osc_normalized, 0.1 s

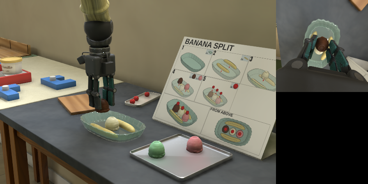R 621 22 88, 0 0 -100, 99 13 0, 39. Base. Camera 61 -1048 467, 52 80 -28, 84 -55 -1

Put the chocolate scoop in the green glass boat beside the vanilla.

[0.005, -0.001, -0.061, 0.000, 0.000, 0.000, 0.36, 0.000, 0.000, 0.000]
